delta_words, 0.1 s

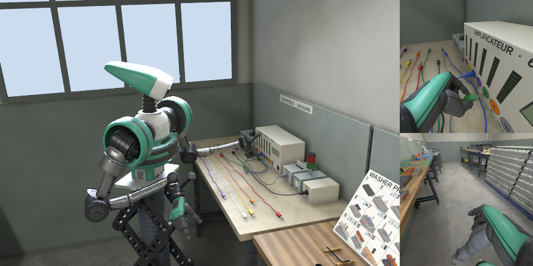R -60 759 1150, 56 80 -22, -37 1 -93, 72, tips 15 -12 123, 15 106 124, 6 43 74, -10 40 66, -22 39 60. L 329 793 1943, 57 81 11, 18 0 -98, 2, tips 16 -34 124, 17 -57 126, 7 -45 62, -10 -43 56, -22 -42 51. Base. Camera 850, -1 30 95, 100 5 0

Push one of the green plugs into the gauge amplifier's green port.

R right 0 close 1t500500500i500500500m500500500r500500500l500500500 L right 5 away 1 tipaway 0 close 2t501477491i504525489m500500500r500500500l501501501 B500500500
